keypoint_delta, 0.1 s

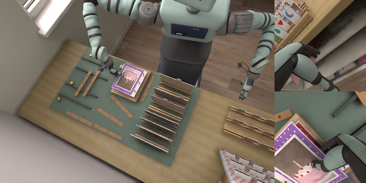R -199 1003 513, 79 47 -38, -43 88 20, 8, tips 13 28 104, 18 49 105, 4 49 105. L 520 1111 430, 0 100 1, 26 -1 96, 81, tips 13 10 103, 18 -89 104, 3 -90 105. Base. Camera 1832, -10 92 37, 99 10 0

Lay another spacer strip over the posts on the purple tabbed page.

R508486495488531507471539515t500497500i500505500m500505500 L500500500 B500500500
